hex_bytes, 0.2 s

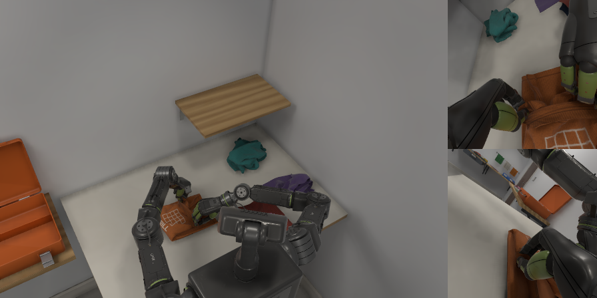R -34 1396 997, -40 91 -11, -88 -41 -23, 0, tips 16 49 120, 17 61 126, 4 55 124, -13 52 122, -28 54 110. L -120 1395 1113, -11 98 -14, -58 -18 -80, 0, tips 17 -46 121, 18 -60 126, 5 -56 125, -12 -52 122, -28 -54 109. Base. Camera 1429, 3 70 72, 100 -5 0

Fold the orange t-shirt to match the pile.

80A8387877E2804801FFF80080080080080080080080080080080080080080080080781077382F80E7E6FFF800800800800800800800800800800800800800800800800800800
